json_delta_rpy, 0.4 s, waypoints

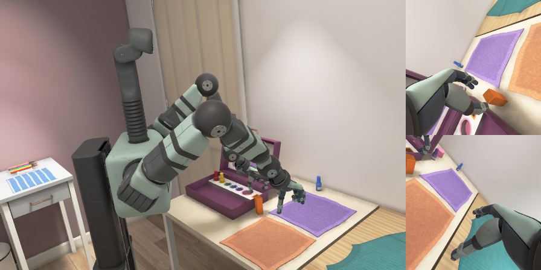R 520 -77 199, -1 0 -100, 86 51 -1, 81, tips 13 -11 103, 20 89 104, 5 90 105, -9 34 56. L 467 229 113, 0 -1 -100, -98 -20 0, 43, tips 12 -12 105, 20 -67 106, 6 -67 105, -9 -34 56. Base. Camera 256 -1077 798, 1 95 -30, 99 -4 -11

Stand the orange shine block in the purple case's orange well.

{"right": {"position": {"x": 0.6, "y": 0.1, "z": -0.3}, "thumb": {"thumb_x": -0.1, "thumb_y": 0.3, "thumb_z": 0.1}, "index": {"index_x": 0.1, "index_y": 0.0, "index_z": 0.0}, "middle": {"middle_x": 0.1, "middle_y": 0.0, "middle_z": 0.0}, "ring": {"ring_x": 0.0, "ring_y": 0.0, "ring_z": -0.1}}, "left": {"position": {"x": 1.7, "y": -0.8, "z": -42.0}, "rotation": {"roll": 0.2, "pitch": 0.5, "yaw": -0.5}, "grip": 0.38, "thumb": {"thumb_x": 0.3, "thumb_y": -7.9, "thumb_z": -1.2}, "index": {"index_x": -0.7, "index_y": 6.3, "index_z": -1.3}, "middle": {"middle_x": 0.0, "middle_y": 4.6, "middle_z": -1.2}, "ring": {"ring_x": 1.0, "ring_y": 0.0, "ring_z": 0.0}}, "base": {"forward": 0.0, "left": -0.1, "turn_left": 0.0}}
